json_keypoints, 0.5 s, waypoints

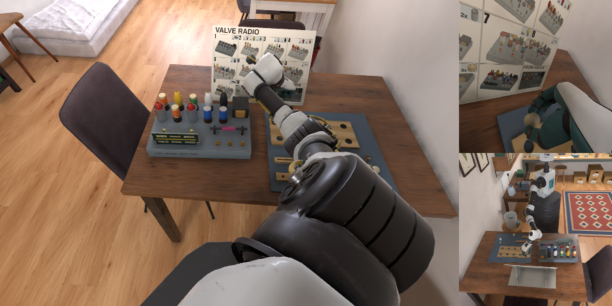R 365 -725 96, 0 0 -100, -17 -99 0, 18, tips 15 30 124, 24 63 125, 6 63 126, -9 40 59, -21 40 53. Base. Head -49 53. Camera 54 -62 698, 38 -45 -81, -75 -66 2
{"arm": {"points": [365.1, -724.3, 216.2, 368.4, -705.8, 96.2, 362.0, -743.5, 96.3], "thumb": [15.1, 29.8, 124.2], "index": [23.8, 63.0, 125.2], "middle": [6.0, 63.2, 125.7], "ring": [-9.5, 40.2, 58.7], "little": [-21.0, 39.6, 53.3]}, "base": [0.0, 0.0, 0.000], "head": [-0.852, 0.918]}

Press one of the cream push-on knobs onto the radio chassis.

{"arm": {"points": [364.8, -724.6, 233.2, 366.6, -713.0, 113.2, 362.7, -735.7, 113.1], "thumb": [17.1, 45.8, 120.2], "index": [22.2, 56.2, 123.1], "middle": [6.1, 55.2, 121.6], "ring": [-10.5, 41.5, 56.2], "little": [-21.0, 40.6, 52.0]}, "head": [-0.853, 0.916]}
